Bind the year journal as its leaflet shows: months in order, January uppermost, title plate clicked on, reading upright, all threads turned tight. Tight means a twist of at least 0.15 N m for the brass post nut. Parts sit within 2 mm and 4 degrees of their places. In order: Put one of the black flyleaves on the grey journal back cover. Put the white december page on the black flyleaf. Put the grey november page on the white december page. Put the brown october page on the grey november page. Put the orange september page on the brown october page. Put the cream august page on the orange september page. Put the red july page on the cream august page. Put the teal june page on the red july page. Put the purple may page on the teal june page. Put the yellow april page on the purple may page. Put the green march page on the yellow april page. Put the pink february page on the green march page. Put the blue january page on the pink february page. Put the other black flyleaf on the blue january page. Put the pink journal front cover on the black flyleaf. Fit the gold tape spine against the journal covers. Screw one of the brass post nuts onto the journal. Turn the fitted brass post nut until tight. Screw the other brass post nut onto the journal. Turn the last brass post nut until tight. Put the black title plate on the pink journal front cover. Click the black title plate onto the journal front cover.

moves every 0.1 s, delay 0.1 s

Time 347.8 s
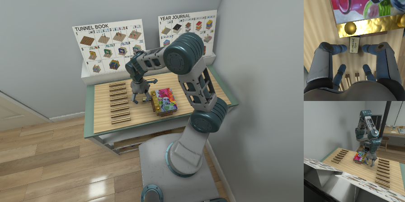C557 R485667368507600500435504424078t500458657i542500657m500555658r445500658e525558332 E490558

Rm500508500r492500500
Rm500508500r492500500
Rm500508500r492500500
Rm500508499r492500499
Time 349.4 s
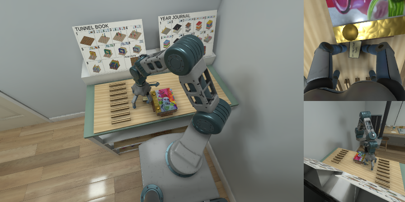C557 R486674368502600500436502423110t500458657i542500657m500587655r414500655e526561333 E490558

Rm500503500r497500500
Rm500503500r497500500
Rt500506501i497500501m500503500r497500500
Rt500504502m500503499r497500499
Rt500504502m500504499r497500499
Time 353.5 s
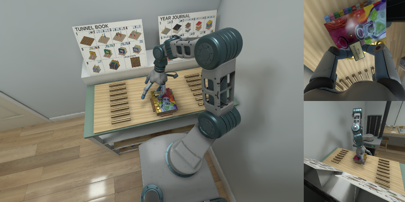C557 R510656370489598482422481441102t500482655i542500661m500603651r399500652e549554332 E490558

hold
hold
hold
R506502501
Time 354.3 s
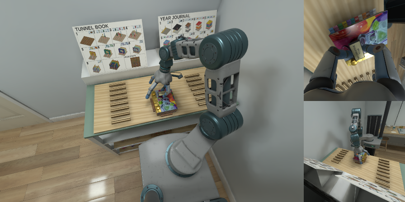C557 R516658372489598483421481441102t500482655i542500661m500603651r399500652e552554332 E490558

R508507501
R504506501
R501505501
R500504500
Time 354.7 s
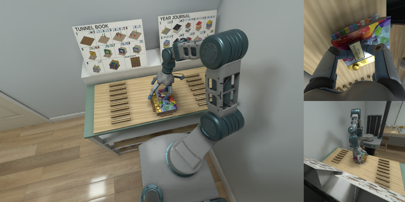C557 R518661372489598483421481441102t500482655i542500661m500603651r399500652e552555333 E490558

hold
R499502500
hold
R500501500
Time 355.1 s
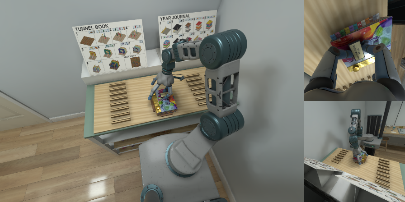C557 R518662372489598483421481441102t500482654i542500661m500603651r399500652e552555333 E490558

hold
hold
hold
R499501500
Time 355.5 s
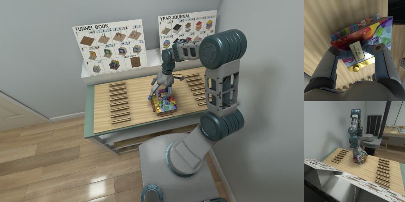C557 R518662372489598483421481441102t500482654i542500661m500603651r399500652e552555333 E490558

R500502500
hold
hold
R499500500
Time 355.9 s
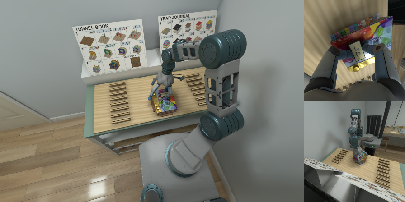C557 R518662372489598482421481441102t500482654i542500661m500603651r399500652e552555333 E490558

R499499500
R498499500
hold
R499500501
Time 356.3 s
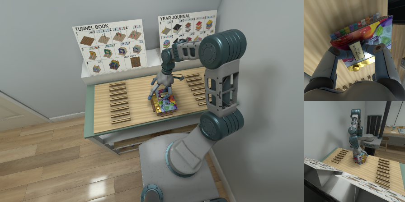C557 R517662372489598483421481441102t500482654i542500661m500603651r399500652e552555333 E490558

R499501501
R500501500
hold
hold
Rt500496499i506500500m500501500r496500498
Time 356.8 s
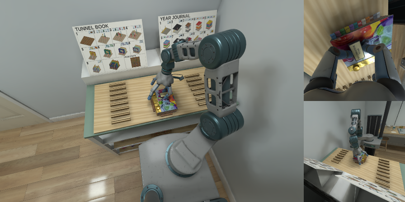C557 R517662372489598483421481441102t500482654i542500661m500603651r399500652e552555333 E490558

hold
Rt500496499i507500501m500501500
Rt500496498i507500500m500502499r497500499
Rt500494500i504500499
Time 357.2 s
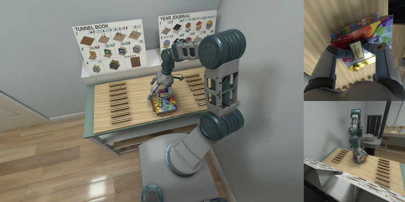C557 R517662372489598483421481441108t500478653i549500662m500605651r396500651e552555333 E490558

Rt500492501i503500499m500502499r498500499
Rt500488504i503500499r497500499
Rt500487504i502500499
Rt500487504i501500499m500501500
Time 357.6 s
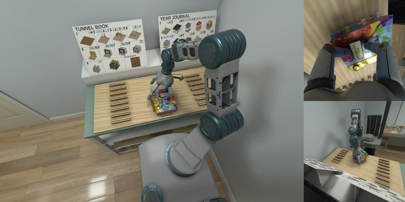C557 R517662372489598483421481441116t500471654i553500660m500606650r392500649e552555333 E490558

Rt500487504i499500499m500501500r497500498
Rt500487504i498500499m500502500r496500498
Rt500487503i498500499m500502499
Rt500489503i492500498m500479508r523500509
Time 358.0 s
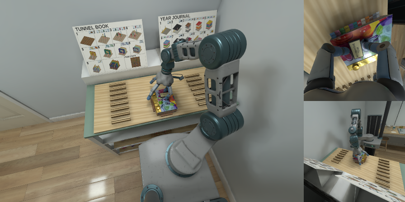C557 R517661372489598483422481441122t500467655i551500659m500608649r388500647e552555333 E490558

R501501501m500473508r530500510
R502498501500501500500m500475507
R502494500501504499500m500483502r518500502
R503491499502508498500m500486501r514500501
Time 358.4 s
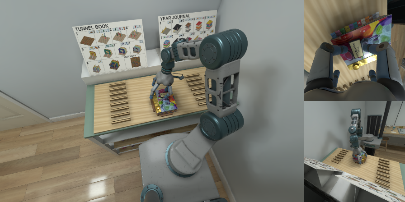C557 R517660372490598484420482443105t500458657i545500658m500582657r417500657e552554331 E490558

R504493497503512497500t500498500i499500500m500488500r513500500
R505497496504515496500m500488500r513500500
R505499496504515496500m500488500r512500500
R506500496504515495500m500488500r512500500
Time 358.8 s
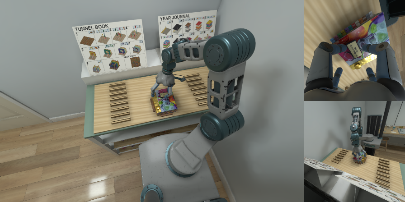C557 R519658371492599491409489459092t500457657i544500658m500568657r432500657e553551326 E490558

R506500496504515495500m500488500r512500500e502497487
R505500496504515496500m500488500r512500500e501499490
R505499497504513496500m500488500r512500500e500498491
R504500498503510496500m500488500r512500500
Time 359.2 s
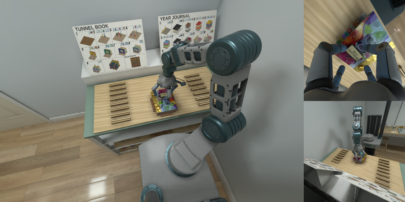C557 R522658370498600498402497480079t500456657i544500658m500554658r446500657e553550321 E490558

R502501498502506498500t500501500i498500500m500499500r501500500
Rt500509498i486500497m500489498r511500498
Rt500500501i500500499m500495500r505500500
Rt500498500i503500500m500495500r505500500
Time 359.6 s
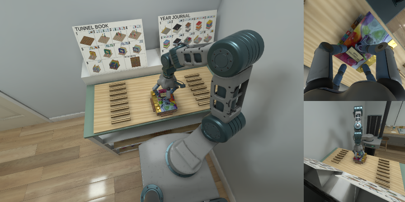C557 R523658369499600500401500485064t500461657i536500656m500545657r455500657e553549320 E490558

Rt500495501i507500501m500499501r501500501
hold
hold
R499503500
R499507499500500499500
